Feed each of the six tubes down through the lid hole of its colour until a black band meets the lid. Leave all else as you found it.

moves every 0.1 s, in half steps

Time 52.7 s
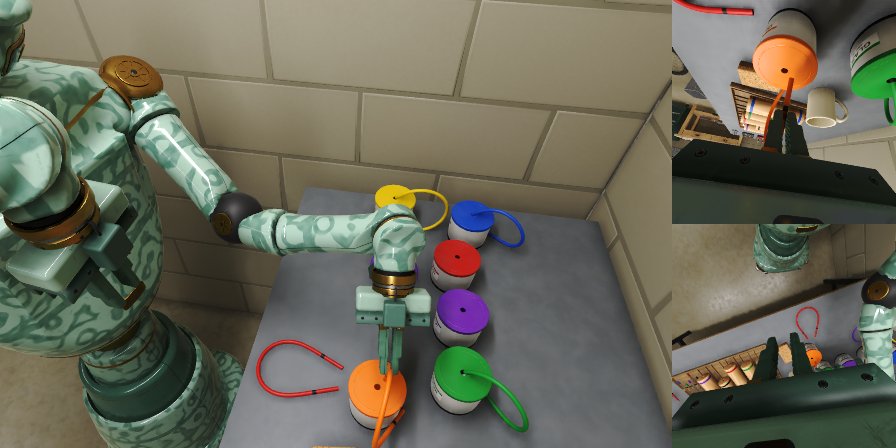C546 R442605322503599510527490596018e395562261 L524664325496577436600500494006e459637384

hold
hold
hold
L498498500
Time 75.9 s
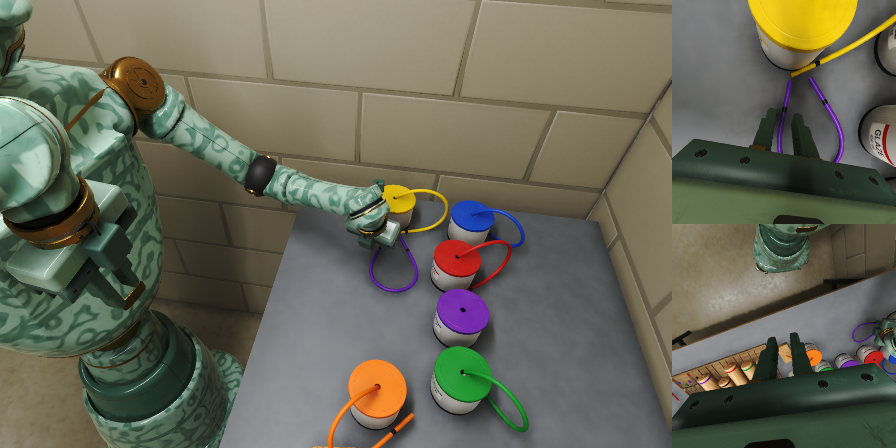C546 R442605322503599510527490596018e395562261 L528695418520591536587500451023e460660439

hold
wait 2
L500508498
L499520496
L500526498502498500500
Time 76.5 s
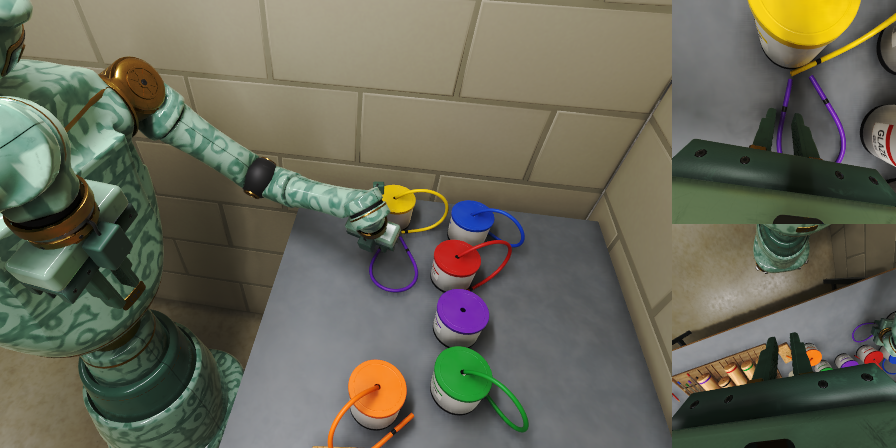C546 R442605322503599510527490596018e395562261 L528696417520591535587500451023e460661438

L498524500
L498516500
L498510500
L500504500
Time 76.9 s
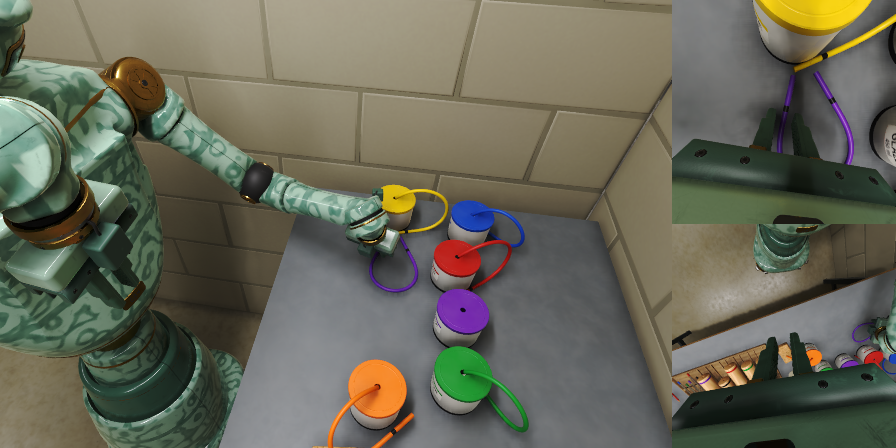C546 R442605322503599510527490596018e395562261 L528701417520591536588500452023e458662436

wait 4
L500500500500500500477
L500498500
hold
hold
hold
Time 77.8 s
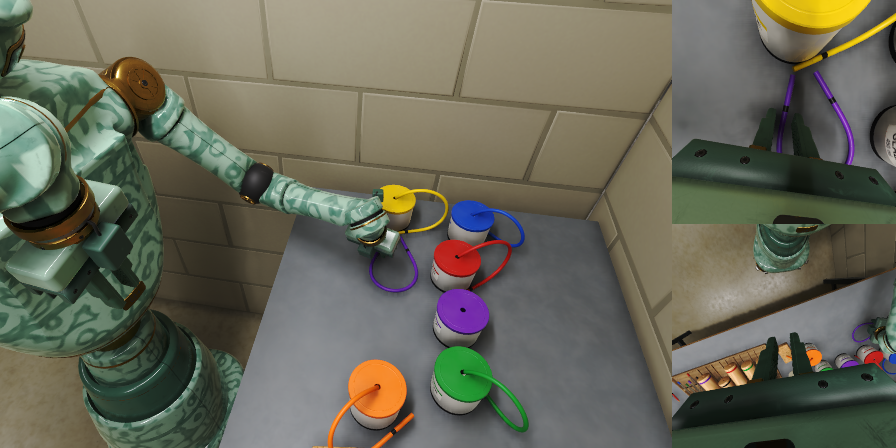C546 R442605322503599510527490596018e395562261 L528701417520591536588501452023e458662436

hold
hold
hold
L498488500
L498466500498500498500
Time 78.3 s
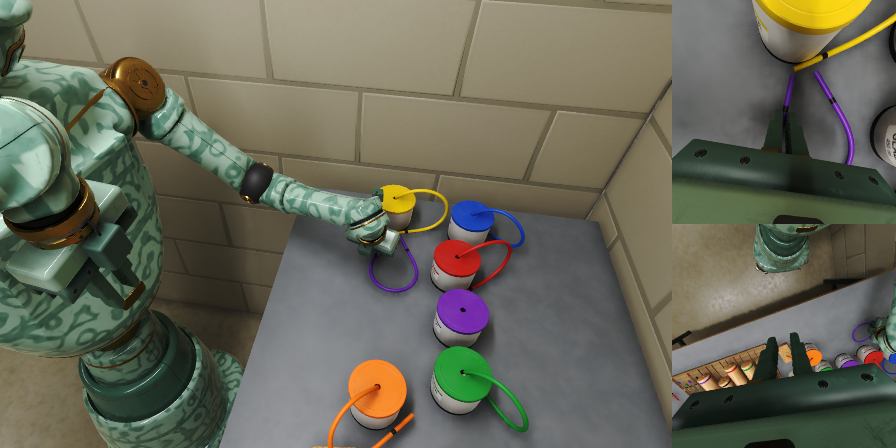C546 R442605322503599510527490596018e395562261 L528700417520591537588501452006e458662436

L500428500495496497500e526472531
L498390500493486493500e547444548
L498370498488478489500e558422559
L499370494482470486500e564402566
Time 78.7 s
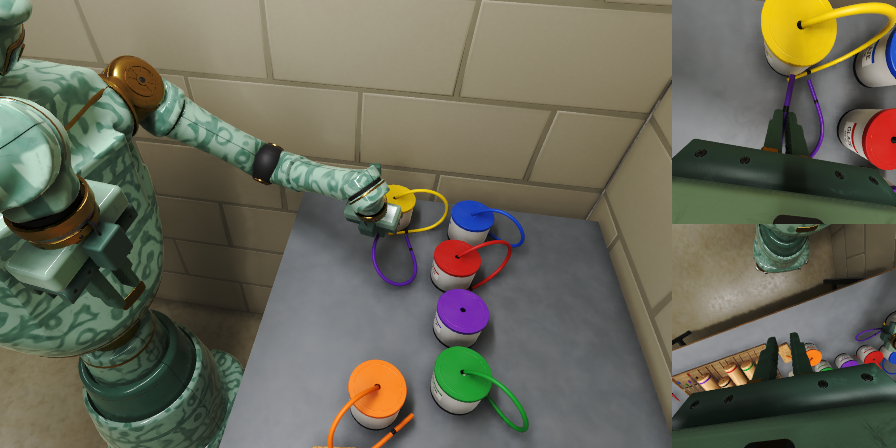C546 R442605322503599510527490596018e395562261 L528680417523591534591493459006e466652445

L499382492477462483500e555400561
L501390490473456479500e539412547
L506402483468452476500e523438523
L513414478464448473500e515466504
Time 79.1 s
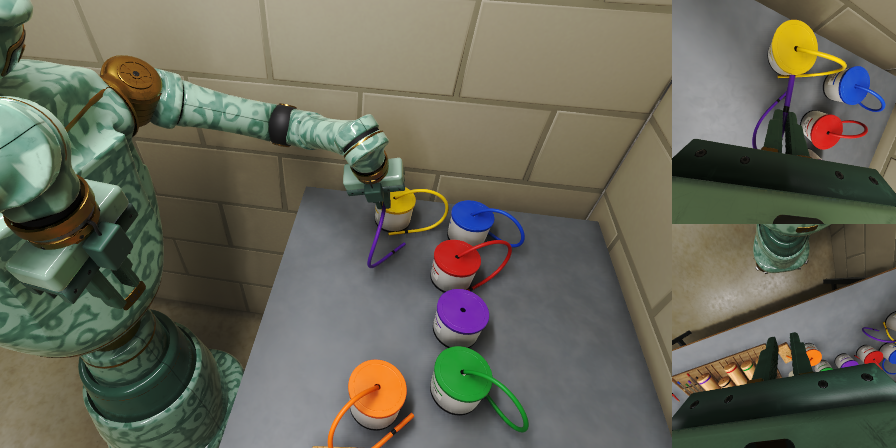C546 R442605322503599510527490596018e395562261 L529657414528593524596474491006e475635454

L522430471459446469500e508496485
L531446463457446467500
L539458458457448466500
L544472454455450466500
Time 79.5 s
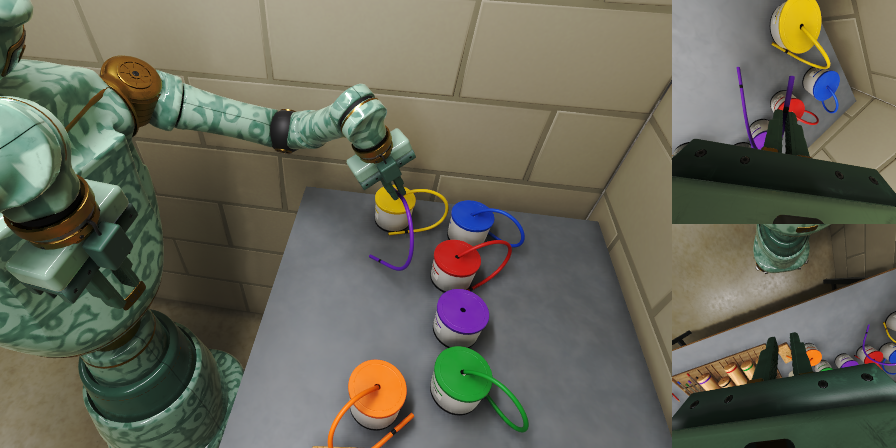C546 R442605322503599510527490596018e395562261 L535645407543590510582457537006e476638447

L550482451453454466500
L553492448449456469500e461568374
L555498448448458471500e457550375
L559502444444460475500e455532381
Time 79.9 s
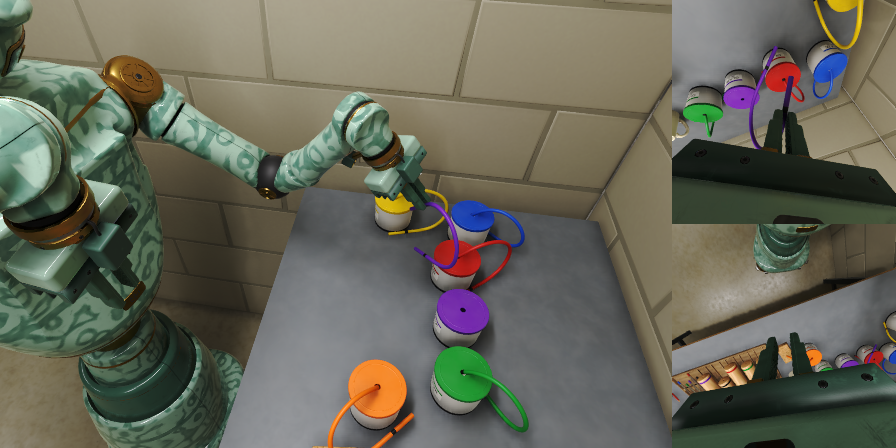C546 R442605322503599510527490596018e395562261 L546643396560580495555463575006e469650423

L559508442443464480500e459516393
L559520442440470488500e465504410
L551550445451478493500e467506434
L541594446469488496500e461516453
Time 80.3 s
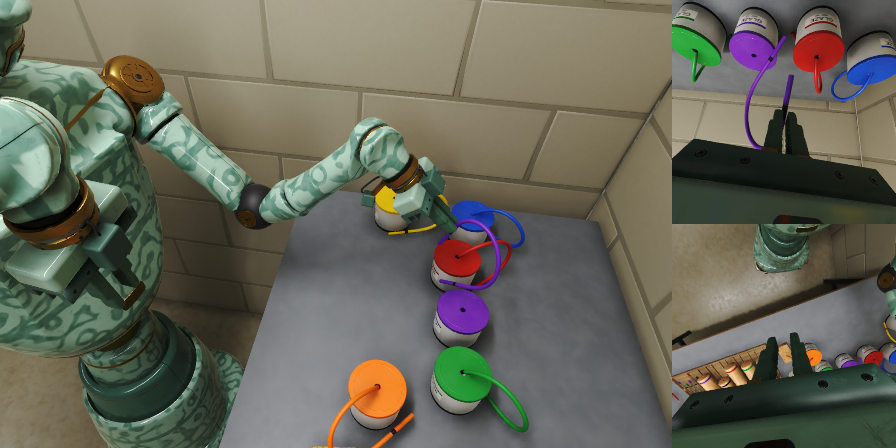C546 R442605322503599510527490596018e395562261 L558648384569569480533495594006e462652404

L532602441486496498500e469512464
L531574429e489490467
L527534432
L518510451
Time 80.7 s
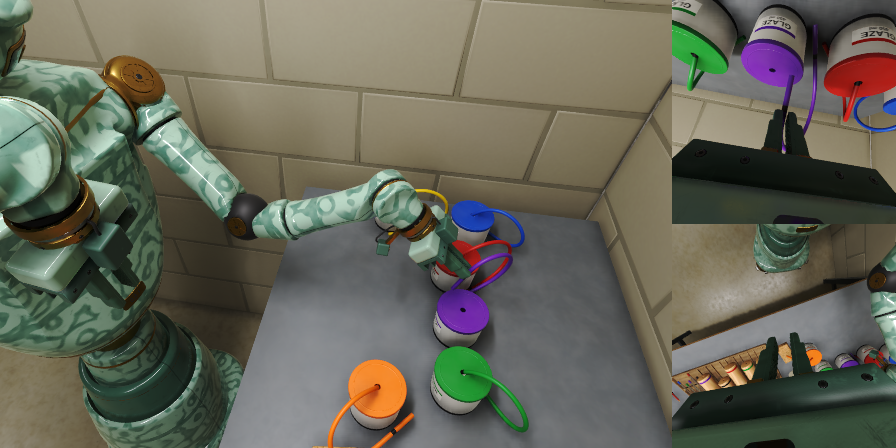C546 R442605322503599510527490596018e395562261 L565664371570567477531501595006e460650397

L507502475
L503498490
hold
hold
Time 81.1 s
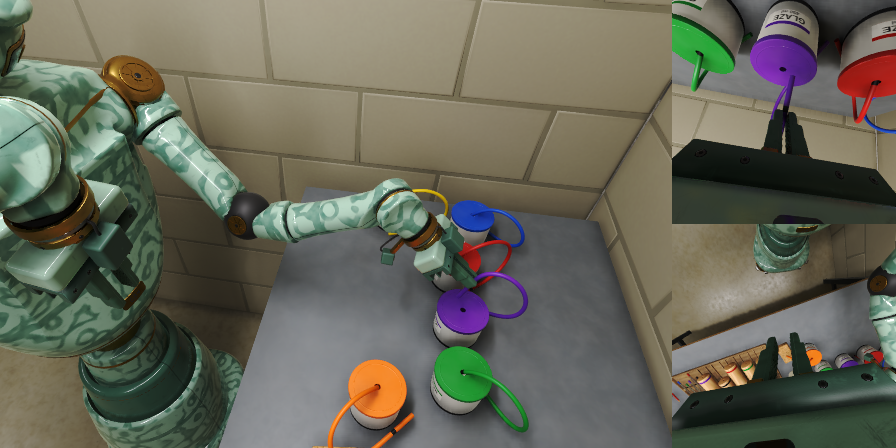C546 R442605322503599510527490596018e395562261 L567664368570567477531501595006e460648396

hold
hold
hold
hold
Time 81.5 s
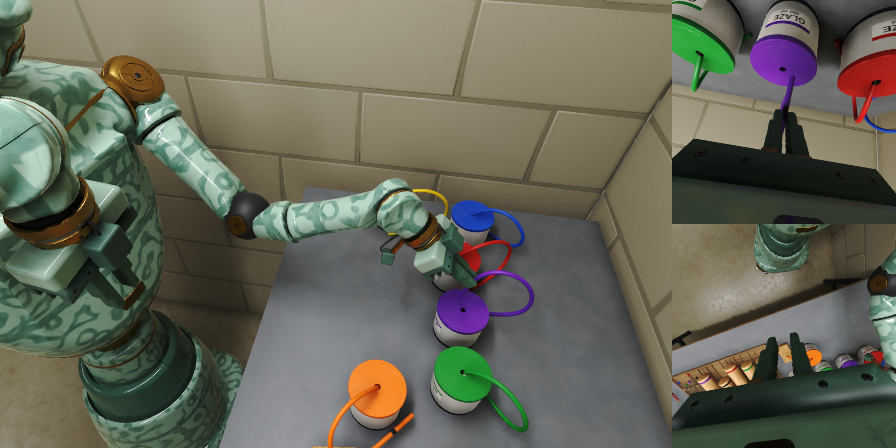C546 R442605322503599510527490596018e395562261 L567664368570567477531500595006e460648396

hold
hold
hold
hold
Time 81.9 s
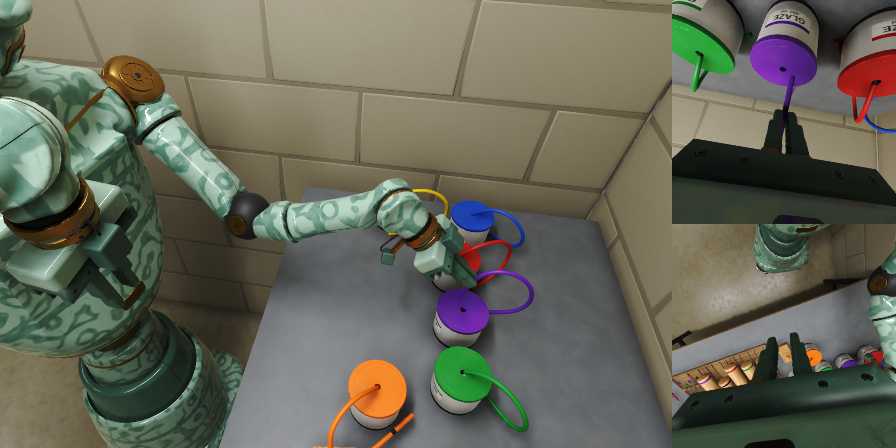C546 R442605322503599510527490596018e395562261 L567664368570567477531500595006e460648396

hold
hold
hold
L500500500
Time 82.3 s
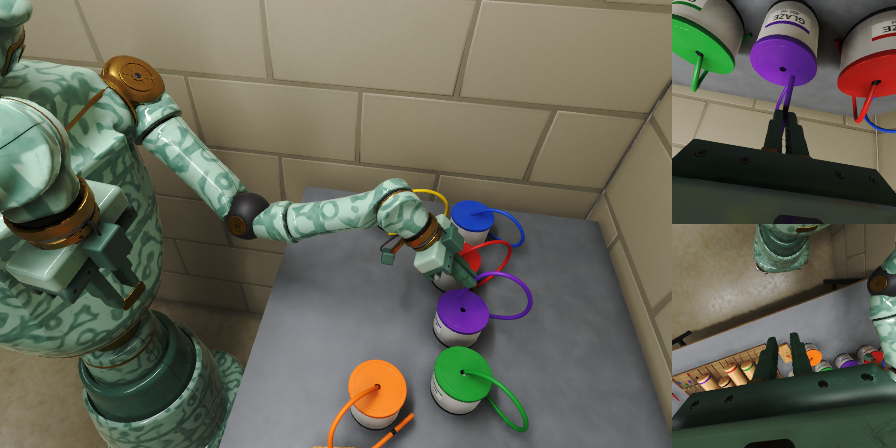C546 R442605322503599510527490596018e395562261 L567664368570567477531500595006e460648396

L501500496
L503500492
L505500491
L505500491
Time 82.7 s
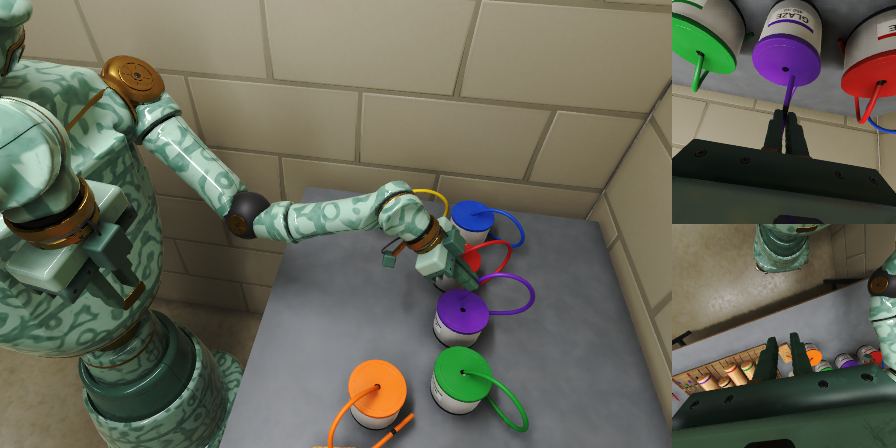C546 R442605322503599510527490596018e395562261 L567665367570567477531500595006e461647395

L505500491
L505502491
L505504491
L505504491
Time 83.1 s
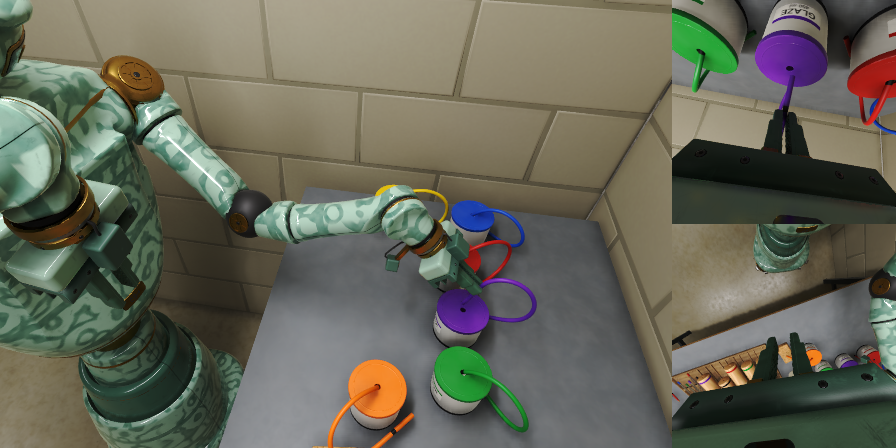C546 R442605322503599510527490596018e395562261 L569665365570567477531500595006e462645395

L505504491
L503504494
L501506496
L498508498
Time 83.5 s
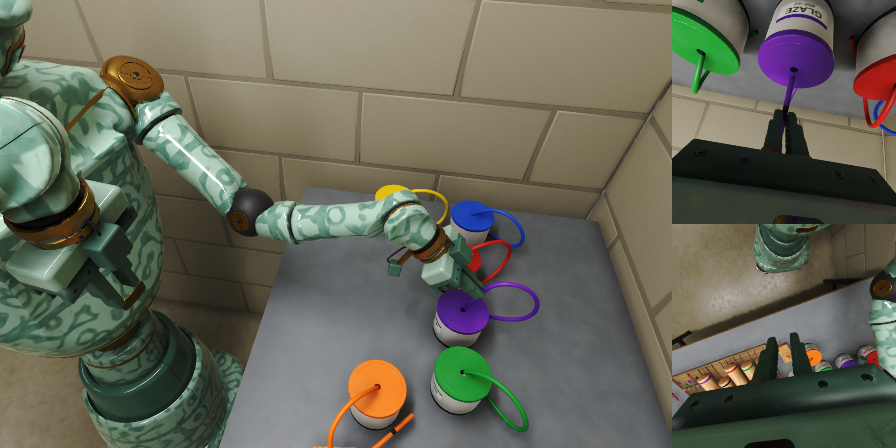C546 R442605322503599510527490596018e395562261 L570667363570567477531500595006e463644394

L496508501
L496508503
L496508503
L496510501
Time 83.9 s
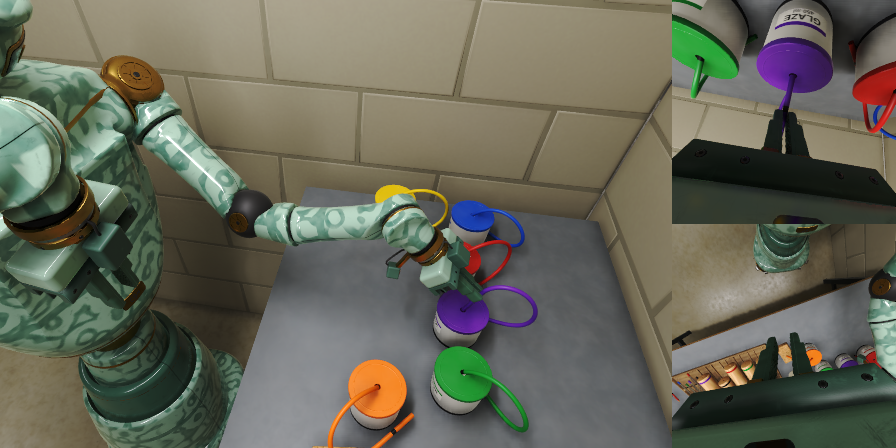C546 R442605322503599510527490596018e395562261 L569669364570567477531500595006e462645394

L496510501
L496510501
L498508500500500502500
L498510500501500506500
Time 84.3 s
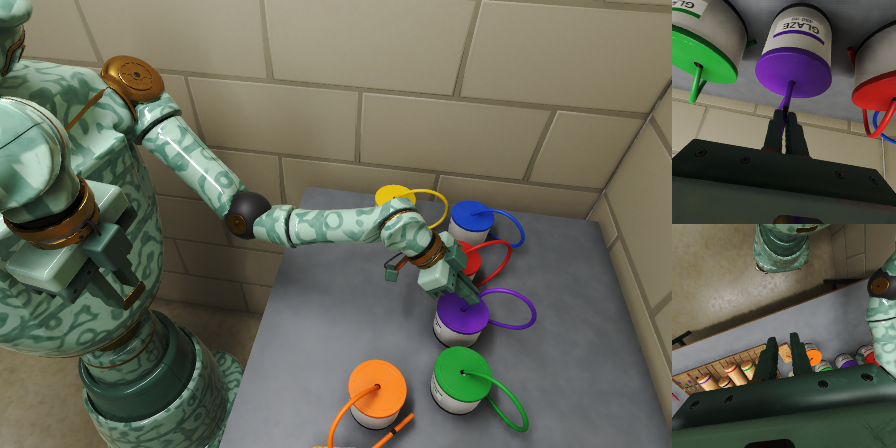C546 R442605322503599510527490596018e395562261 L568671363570568477531500595006e461646394

L498510502503500508500
L498510502503500508500
L498508500503500506500
L498508500503500506500
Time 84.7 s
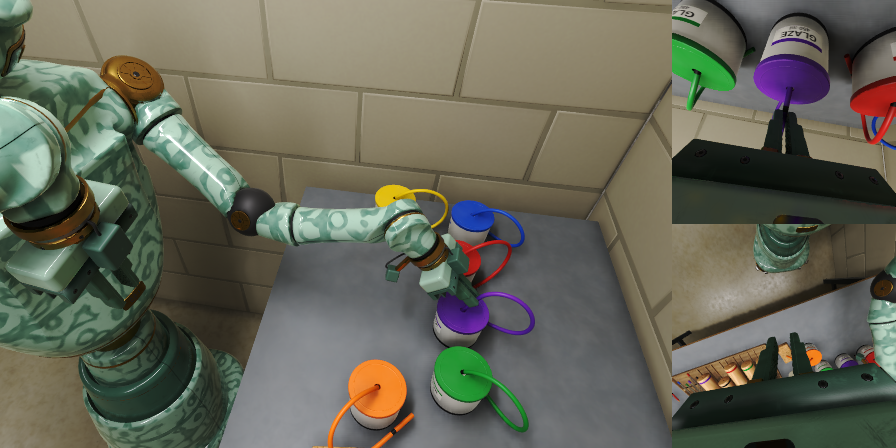C546 R442605322503599510527490596018e395562261 L568673364566572478531500595006e463644395

L496510501503500506500
L496508501501500506500
L496508501501500508500
L498508500503500508500
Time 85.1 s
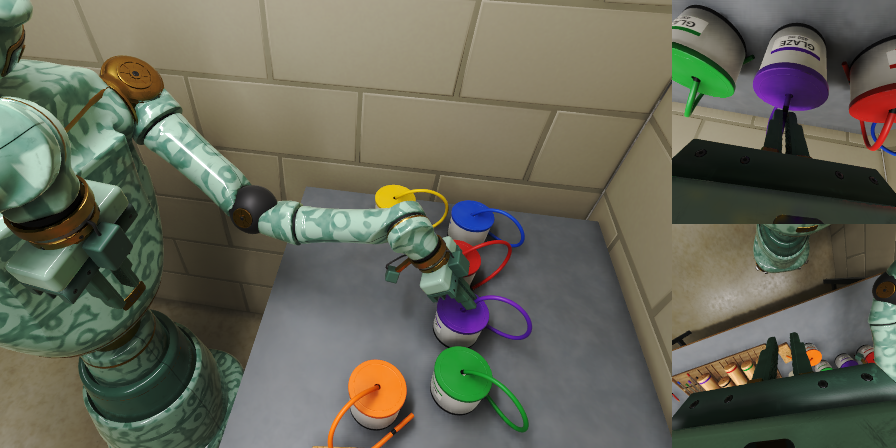C546 R442605322503599510527490596018e395562261 L568675364563575479531500595006e464642395

L496510501503500508500
L496510503501500506500
L496508503501500506500
L496508503503500506500
